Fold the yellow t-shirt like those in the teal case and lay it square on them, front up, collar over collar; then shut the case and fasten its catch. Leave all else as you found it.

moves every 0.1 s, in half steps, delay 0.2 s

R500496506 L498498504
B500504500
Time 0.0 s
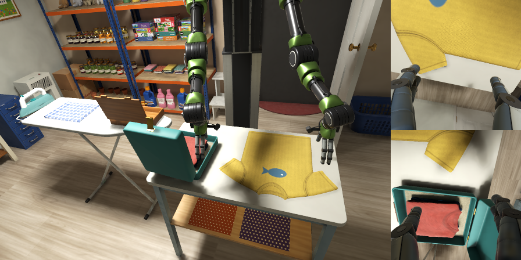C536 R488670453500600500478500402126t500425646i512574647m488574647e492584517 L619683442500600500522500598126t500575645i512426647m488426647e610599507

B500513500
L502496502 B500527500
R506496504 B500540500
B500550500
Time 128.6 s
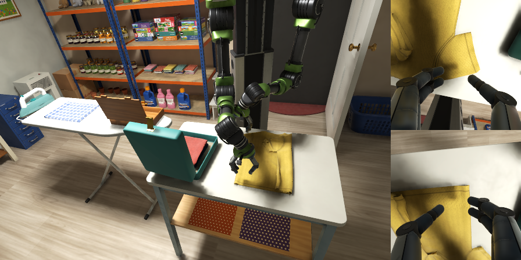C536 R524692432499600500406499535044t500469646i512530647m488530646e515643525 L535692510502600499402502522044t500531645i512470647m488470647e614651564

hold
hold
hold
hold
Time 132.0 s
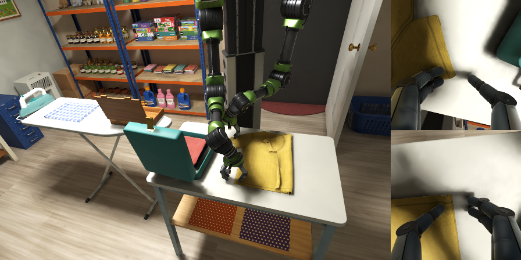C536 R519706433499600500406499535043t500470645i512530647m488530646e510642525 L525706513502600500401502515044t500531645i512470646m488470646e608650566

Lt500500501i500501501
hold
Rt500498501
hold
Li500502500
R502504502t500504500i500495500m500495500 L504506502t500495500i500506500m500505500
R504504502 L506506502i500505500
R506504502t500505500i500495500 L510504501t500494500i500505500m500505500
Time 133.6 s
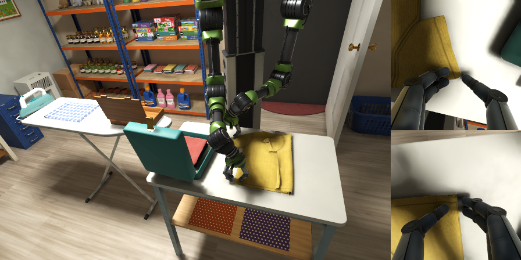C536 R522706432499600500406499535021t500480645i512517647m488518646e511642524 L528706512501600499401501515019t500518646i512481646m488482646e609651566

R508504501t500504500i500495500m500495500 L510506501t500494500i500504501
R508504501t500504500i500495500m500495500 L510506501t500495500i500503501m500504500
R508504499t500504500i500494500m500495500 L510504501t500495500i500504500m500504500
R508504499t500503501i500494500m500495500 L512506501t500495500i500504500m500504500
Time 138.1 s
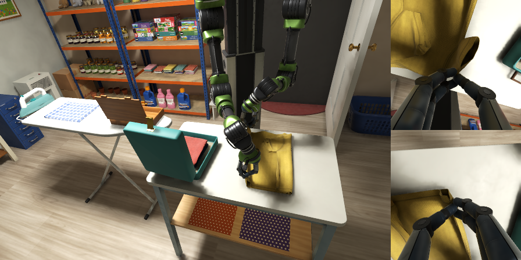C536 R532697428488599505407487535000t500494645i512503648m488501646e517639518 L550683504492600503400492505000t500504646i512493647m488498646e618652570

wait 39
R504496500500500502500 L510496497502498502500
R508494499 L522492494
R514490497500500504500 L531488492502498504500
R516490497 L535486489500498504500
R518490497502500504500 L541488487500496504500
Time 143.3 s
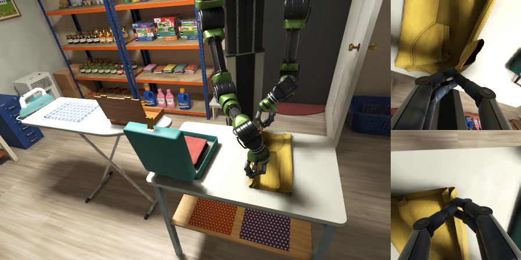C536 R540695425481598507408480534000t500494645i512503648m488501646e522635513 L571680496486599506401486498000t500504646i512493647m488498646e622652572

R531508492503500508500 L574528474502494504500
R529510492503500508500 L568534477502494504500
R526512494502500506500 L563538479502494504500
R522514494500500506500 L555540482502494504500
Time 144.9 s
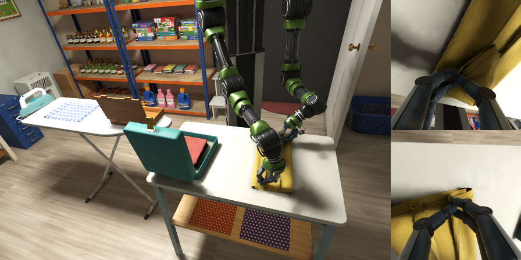C536 R550703421470595511411468534000t500494645i512503648m488501646e531625503 L595702487477597509403479486000t500504646i512493647m488498646e624652571

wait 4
R498498502 L498498502
R496498502
hold
L498500500
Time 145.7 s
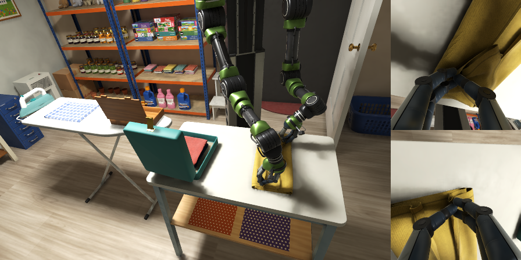C536 R550703421470595511412468534000t500494645i512503648m488501646e531625503 L595702487477597509403479486000t500504646i512493647m488498646e624652571

hold
hold
hold
hold
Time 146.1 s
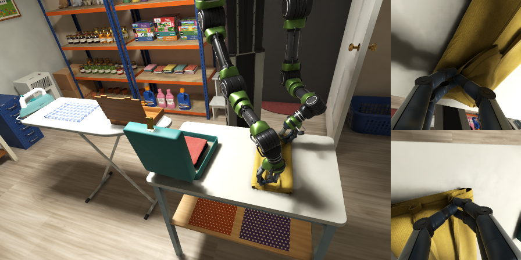C536 R550703421470595511411468534000t500494645i512503648m488501646e531625503 L595702487477597509403479486000t500504646i512493647m488498646e624652571

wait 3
Rt500511495i500487494m500494497 L500498502t500486493m500508496
R500496502t500501498i500498497m500504500 Lt500498497i500501498m500498499
Rt500485500i500515499m500517501 Lt500517500i500485500m500483501
R502496502t500475501i500522499m500523501 L500498502t500528500i500482500m500478500
R502496502t500474501i500527499m500527501 L502498502t500527500i500475500m500474500
Rt500485500 Li500484500m500482500
R502496502500500496500t500494500i500510500 L502498500498500498500
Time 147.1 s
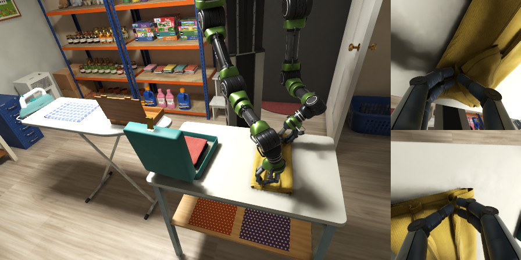C536 R550703421470595511411468534023t500477645i512517647m488517646e531625503 L595702487477597509403479486023t500522646i512481647m488483647e624652571

R502496502497500492500 L502496500498500494500t500502500i500497500
R502498502495500488500 L504496500497500490500
R502498502495500488500 L504498502497500490500
R504498500495500486500 L506498500495500490500
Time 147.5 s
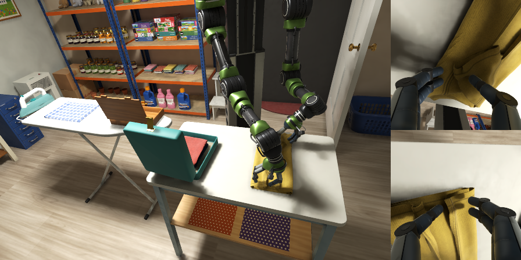C536 R551702421472595511411470534047t500467645i512531647m488531647e530626504 L595701487479597508403480486047t500533645i512468646m488469647e624652571

R506498500495500488500 L506498500495500490500
R506498500495500486500 L508498499495500490500
R508498499495500488500 L508498499497500490500
R510498497495500486500 L510498499497500490500
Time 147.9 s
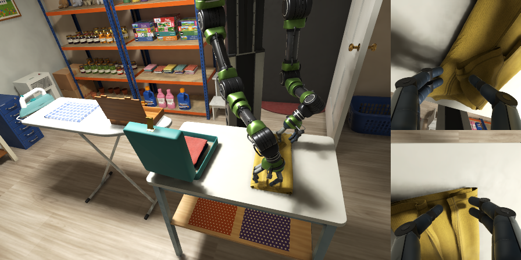C536 R552703421479597508409478534047t500467646i512532647m488532647e528628506 L597701486485599506402485487047t500533645i512468646m488469647e624653572

R514498497495500486500 L512498497495500488500
R516500497495500486500 L516498495495500488500
R520498494495500488500 L520498494495500490500
R522500494495500488500 L521498492497500490500
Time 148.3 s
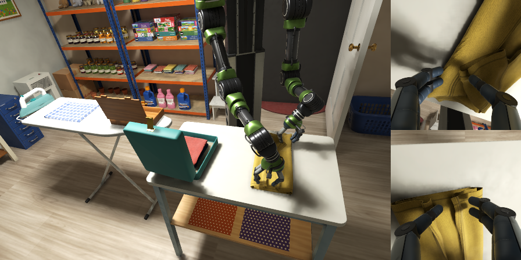C536 R554702420487599505407486535047t500467646i512532647m488532647e527629507 L598701486490599504401491487047t500533645i512468646m488469647e624653572

R521498492495500488500 L523498492497500490500
R522500494495500486500 L522498494497500490500
R518498497495500486500 L520498496495500490500
R516494499 L518494497
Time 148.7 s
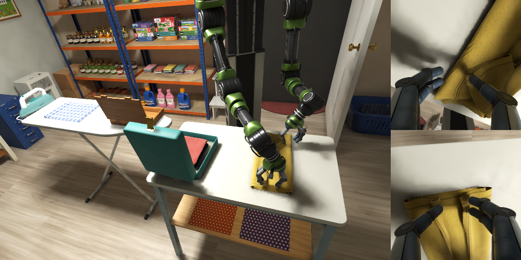C536 R558703418493600502407493535047t500467646i512532647m488532647e527629507 L602701484496600502401496487047t500533645i512468646m488469647e624653572

R514490503 L516490499
R514480505 L516480501500500498500
R513472509 L514472503
R513462513 L514464503
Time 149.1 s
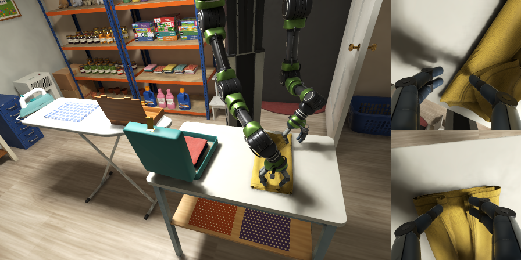C536 R560702418498600500406498535047t500467646i512532647m488532647e527630507 L605700483500600500401500487047t500533645i512468646m488469647e624653572

R513456515 L512460505
R512452519 L513454507
R510450519 L511454507
R505462516 L508466505
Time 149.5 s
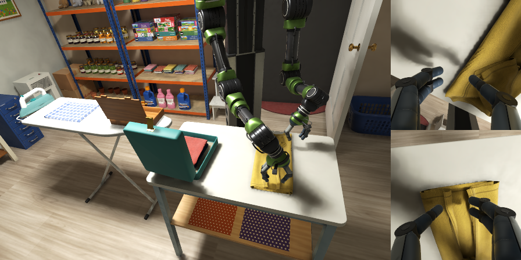C536 R563696420498600500406498535047t500467646i512532647m488532647e528632510 L608695484500600500401500487047t500533645i512468646m488469647e624652571

L504480504
hold
hold
hold
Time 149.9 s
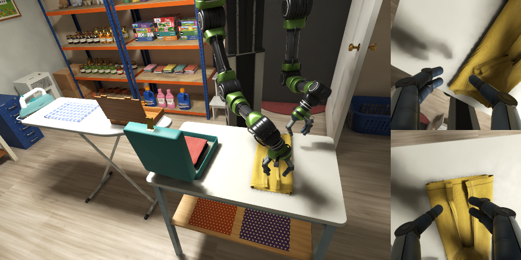C536 R564690422498600500406498535047t500467646i512532647m488532647e528633512 L609689484500600500401500487047t500533645i512468646m488469647e624652571

R493494511492488505500t500504500i500495500m500496500 L506494496490510497500t500496500i500504500m500504500
R487488519485478511500t500505500m500495500 L511490489479522492500t500495500i500505500m500505500
R482486525477468516500t500502500i500499500m500499500 L517488487471530488500m500504500
R482484529475466516500t500506499i500495499m500495499 L519486486471530486500t500497500
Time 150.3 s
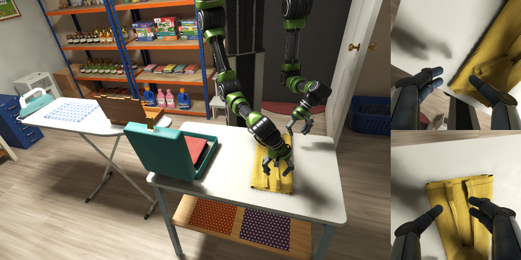C536 R563690422497600499405498533044t500469646i512530647m488530647e527635514 L610689484501600498401500490044t500531645i512470646m488470647e624652571

R480484530475464516500t500503499i500497499m500498499 L519488486471530488500
R482484529477464516500t500507498i500494499m500494499 L519486486473530488500t500496499i500503499m500503499
R480486528477464518500t500499500i500501500m500500501 L517488487475530488500t500500501i500501500m500501500
R482488529477464518500t500498501m500501501 L517488489475530486500t500501500
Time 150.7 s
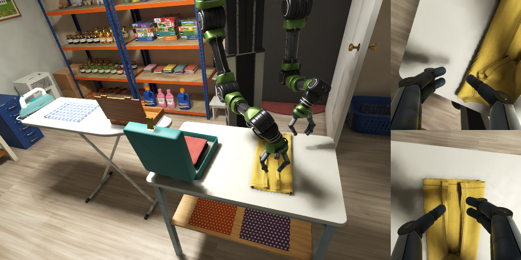C536 R560688426490598483401492514035t500474645i512525646m488526646e526640523 L613687481506598480400507507037t500528645i512473646m488473646e624653574

R482488529477464518500 L517490491475530486500i500499501m500499501
R482488531479464516500 L517488493475530486500
R482486531479462516500 L517488493475530486500
R482488531479462516500 L517488493475532486500
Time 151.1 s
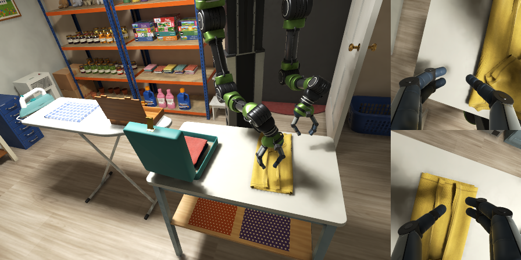C536 R557686430485593468402483495036t500473645i512526646m488526647e524645531 L616685478508593465404517522037t500528645i512474647m488474647e624653577

R484488531479464516500 L515490493475532486500
R484490531479466516500 L516490495475534486500
R484488531479466516500 L516490497475532486500
R485490533479464516500 L516490497477532486500
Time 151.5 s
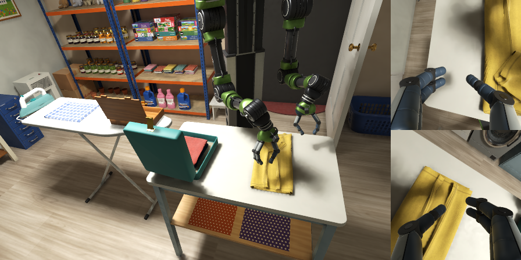C536 R554684435486587453407472477037t500472646i512526646m488526647e522648540 L619683476507586450411528536037t500528645i512473647m488473647e624653581

R487490533479462516500 L516490497477532486500
R487490533479462516500 L514492497477532484500
R486490531479462516500 L512494499477532484500
R487492533479464518500 L512494499479532484500
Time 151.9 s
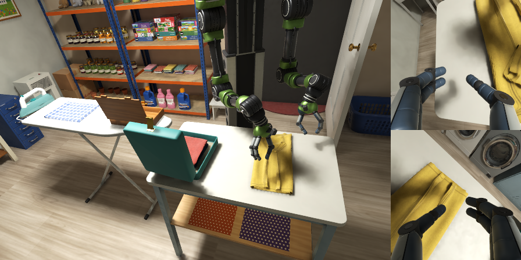C536 R552682440490580440416461462037t500472646i512526646m488526647e520651549 L621681475503578438422541547037t500528645i512473647m488473647e623653585

R487492533479464518500 L510492499479532486500
R489494533479462516500 L510494499479532486500
R489494533481462516500 L510494501479534484500
R491496533481462516500 L508496501479534484500
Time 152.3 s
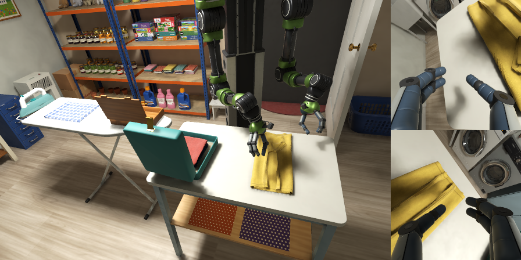C536 R550680445496571430430448451037t500472646i512526646m488526647e517652557 L623680474497570428436554555037t500528645i512473647m488473647e622652588

R491494533481462516500 L508494501481534483500
R493496533479462516500 L506496502481534483500
R493496533481462516500 L504496502481532483500
R493498533481464516500 L504498502481532483500
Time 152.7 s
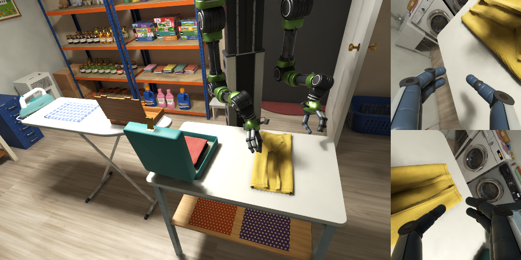C536 R549679450507563423448436443037t500472646i512526646m488526647e515653566 L624679474488561422453566559037t500528645i512473647m488473647e621652590

R493498535483464515500 L502498502481532483500
R495498535481464517500 L502498504483534483500
R495498535481462517500 L502498506483534483500
R495498535481462517500 L503498508483534481500
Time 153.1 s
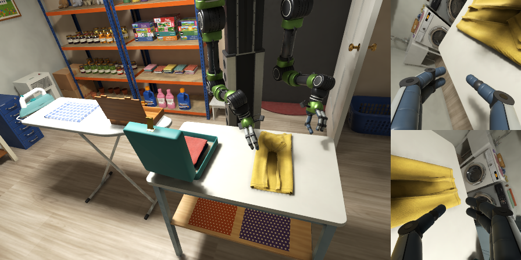C536 R548679455519556419466426441037t500472646i512526646m488526647e513653573 L625679474478554419471576558037t500528645i512473647m488473647e621652591

R495498535481462516500 L503498510483534481500
R497498536483462515500 L501498510483534481500
R497498538483462517500 L501498512483534481500
R497498538483460517500 L503498514483534481500
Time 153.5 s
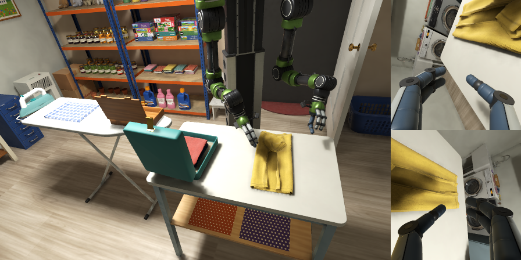C536 R548679461532549419487418445037t500472646i512526646m488526647e512652581 L625679475467548419490584554037t500528645i512473647m488473647e620652592

R497498538481462517500 L503498518484534481500
R497498538481462517500 L501498518484534481500
R497498540483462517500 L502498520484534481500
R497496540483460517500 L502498520484534481500
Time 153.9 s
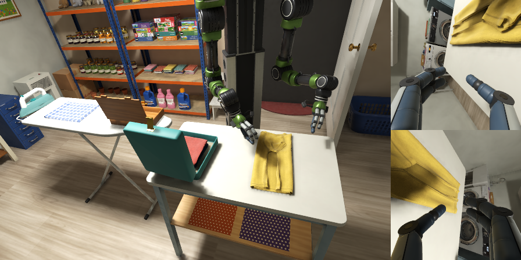C536 R548678467545545423507412453037t500472646i512526646m488526647e511651587 L625678477456545422510589545037t500528645i512473647m488473647e619652592

R499498540483460517500 L502498522484534481500
R499498540483462517500 L502498522484534481500
R501498540483462517500 L502498522484536481500
R501498540483462519500 L502498522486536479500
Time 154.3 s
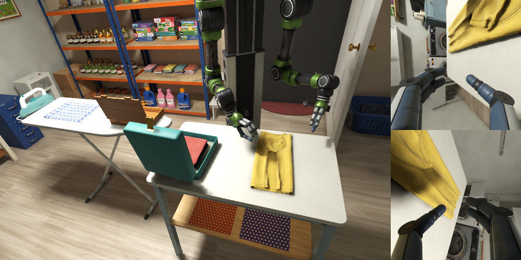C536 R548678474558543431526410465037t500472646i512526646m488526647e512650592 L625678480445543428527590533037t500528645i512473647m488473647e618652593

R501498540485462519500 L502498524486536479500
R501498540485464517500 L502498524486534479500
R501496540485464517500 L502498526486534479500
R503498540485464517500 L500496526486534479500
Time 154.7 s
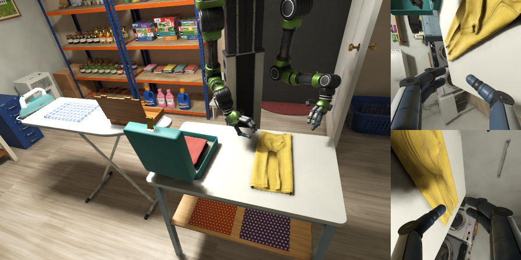C536 R548678480567544441542411481037t500472646i512526646m488526647e512649596 L625678484436544437543588518037t500528645i512473647m488473647e617651593

R503498540485462519500 L500496526486534479500
R503498538483462519500 L500498526486534479500
R503498538483462519500 L500498526488534479500
R505498536485462519500 L498498526488534479500
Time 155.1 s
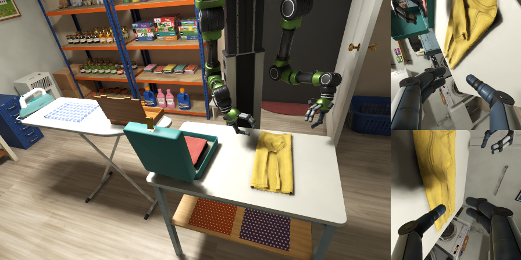C536 R549678487574547452553415499037t500472646i512526646m488526647e512647599 L626678488430548447556583502037t500528645i512473647m488473647e616651594

R505498536485462519500 L498498526488534479500
R507498536485462519500 L498498524488534479500
R507498536485462519500 L498498524488534479500
R507498534486462521500 L498498524488534477500
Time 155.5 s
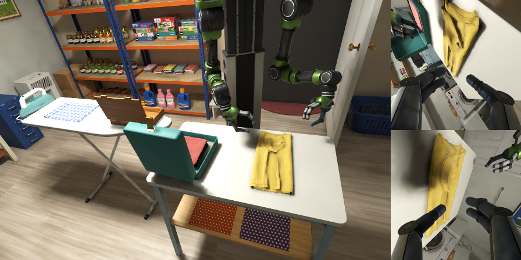C536 R550677493578552464560422518037t500472646i512526646m488526647e512646602 L625678493427553457564575484037t500528645i512473647m488473647e616651595

R509498533486462521500 L496500526488534477500
R508500531486462521500 L494500527490534477500
R511502533486462521500 L492502529490534477500
R510502531484462521500 L490502529490534477500
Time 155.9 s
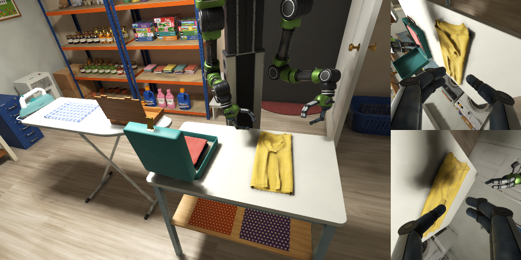C536 R551678499577559477563432538037t500472646i512526646m488526647e510646604 L625678497427560468568565466037t500528645i512473647m488473647e615651596

R511502533484462521500 L488502531490534477500
R511504533486462521500 L487504533490534477500
R513504533486462521500 L485504533490534477500
R514506531486462521500 L485506535490534477500
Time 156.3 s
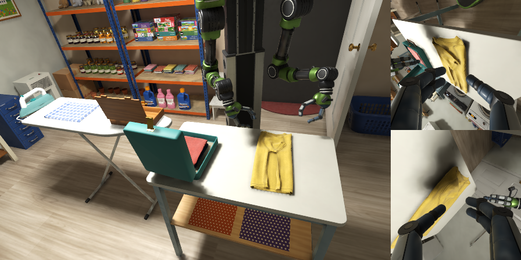C536 R553678505573567488560445558037t500472646i512526646m488526647e507645605 L623679502430569479568553449037t500528645i512473647m488473647e614650599

R514506531486464523500 L483506535490534477500
R514508531486464523500 L481508536490532477500
R516508531486464523500 L479510538490534475500
R516510531486464521500 L479510538490534475500
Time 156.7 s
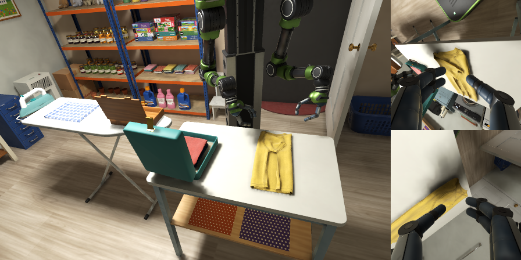C536 R555679510565576498552457574037t500472646i512526646m488526647e502644605 L621680508437577488563541433037t500528645i512473647m488473647e613648605

R516510531486464523500 L477510540490534475500
R516510531486466523500 L477510540490532475500
R518510531486466523500 L475512542490532475500
R520510531486466523500 L475512542492532475500
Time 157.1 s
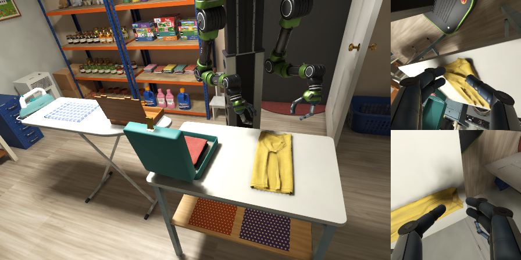C536 R557681515554584504540470587037t500472646i512526646m488526647e495643604 L618682515448585494553528420037t500528645i512473647m488473647e614645614

R520512531486464525500 L473512542492532475500
R520512531486464525500 L473512542492532475500
R522514530486464525500 L471514544490532475500
R522514530486464525500 L471514546492532475500
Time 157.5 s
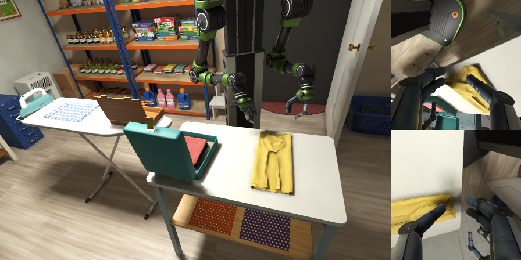C536 R560683520541591506525483595037t500472646i512526646m488526647e487643599 L614684522460592498541516410037t500528645i512473647m488473647e620641624

R522514530486466525500 L471514546492532475500
R522514528486466525500 L471514546492530475500
R522514528486468525500 L469516546492530475500
R522514526488468523500 L471516544492530475500
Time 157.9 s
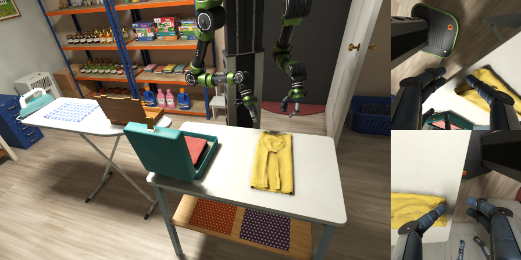C536 R563686525526597505507493600037t500472646i512526646m488526647e482644591 L609686529474597500525506403037t500528645i512473647m488473647e634636632

R517510519491478517500 L480510532495522482500
R509506511
hold
L496500502
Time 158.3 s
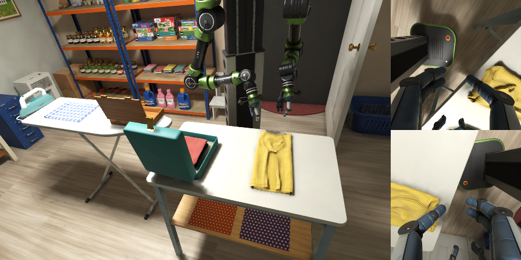C536 R566688529513599501491500600037t500472646i512526646m488526647e482646584 L606689536487599499510500401037t500528645i512473647m488473647e651633630

hold
hold
hold
hold
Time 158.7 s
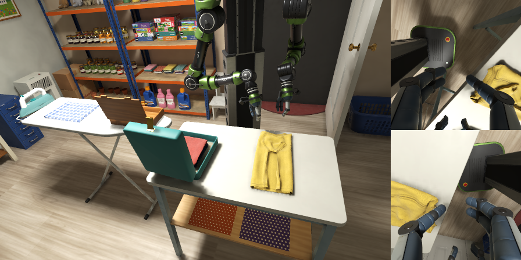C536 R566688530512599501490500600037t500472646i512526646m488526647e482646584 L605689536488599499510500400037t500528645i512473647m488473647e652633630

hold
R500502498 L500500498
hold
hold
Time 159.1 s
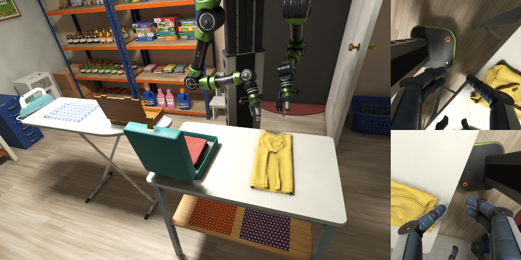C536 R567688530512599501490500600037t500472646i512526646m488526647e482646584 L605689536488599499510500400037t500528645i512473647m488473647e652633630

hold
B500500499
B502504492
L500500500 B506511478
B510520462
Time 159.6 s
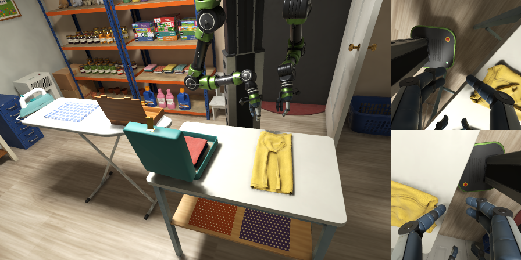C536 R566688529512599501491500600037t500472646i512526646m488526647e482646584 L605689536488599499509500400037t500528645i512473647m488473647e652633629

B515528447
B518534436
B521537429
L502500496500500500500 B521538426
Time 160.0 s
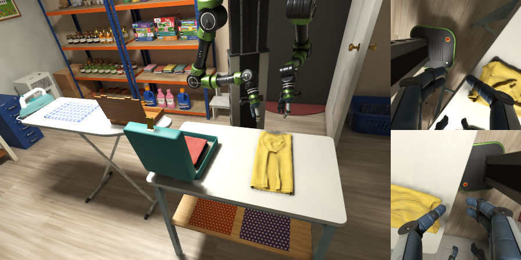C536 R568688526513599500502500600037t500472646i512526646m488526647e492646591 L607689528488599500498500400037t500528645i512473647m488473647e667633613

R498500498 B522538426
B520536430
B518531438
B514525449
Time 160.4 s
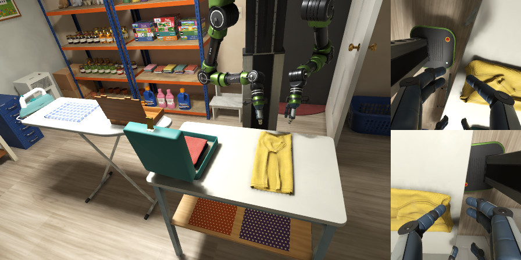C536 R570688519512599497523500597037t500472646i512526646m488526647e509646599 L609689513488599503477500403037t500528645i512473647m488473647e684633584

B510518464
B505510481
hold
hold
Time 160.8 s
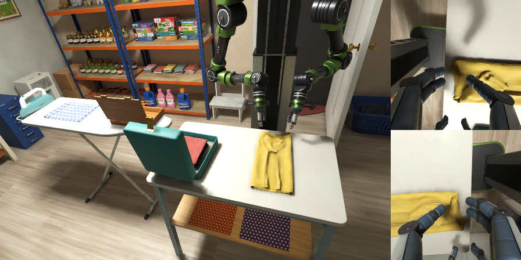C536 R571689515512599496536500593037t500472646i512526646m488526647e519646602 L608689503488599505465500406037t500528645i512473647m488473647e691633567

hold
hold
hold
R502502498 L502502498
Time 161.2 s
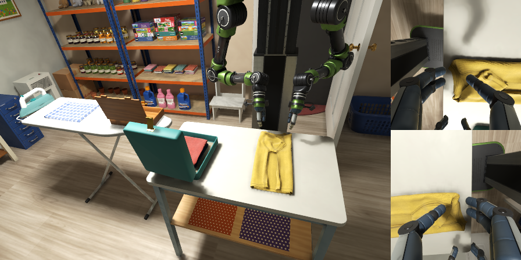C536 R570688515512599496536500593037t500472646i512526646m488526647e519646602 L608689504488599504464500407037t500528645i512473647m488473647e691633567

R502508500 L500508500
R504516502 L498516502
R506526502 L496526504
R510536499 L494534504
